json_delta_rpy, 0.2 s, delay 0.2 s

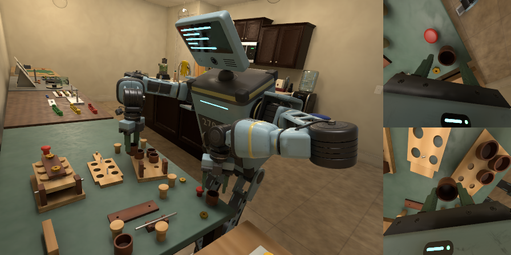R 481 -127 141, 1 0 -100, -87 -49 -1, 45. L 316 204 74, 0 0 -100, -67 74 0, 64. Base. Camera 831 620 512, -64 -71 -31, -76 64 10

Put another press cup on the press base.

{"right": {"position": {"x": -25.1, "y": -18.3, "z": -10.6}, "rotation": {"roll": 0.1, "pitch": 0.3, "yaw": -0.2}, "grip": 0.32}}
